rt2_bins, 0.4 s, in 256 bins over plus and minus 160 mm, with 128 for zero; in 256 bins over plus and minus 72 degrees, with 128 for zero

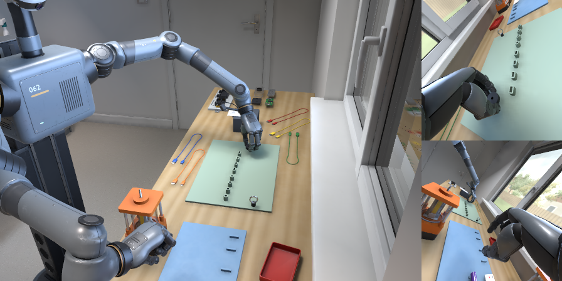R 694 -182 177, 4 49 -87, 8 86 50, 18, tips 17 23 123, 26 70 125, 6 44 75, -13 40 67. L 536 544 41, -1 1 -100, -87 49 1, 24, tips 17 -27 123, 25 -69 125, 6 -67 125, -13 -41 58. Base. Camera 1133 -595 797, -50 71 -49, 83 56 -3

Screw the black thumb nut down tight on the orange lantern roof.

0 128 128 128 128 128 128 208 128 128 128 128 128 128 128 128 128 128 128 128 127 80 175 128 128 138 229 128 128 128 128 128 128 128 128 128 128 128 128 128 128 128
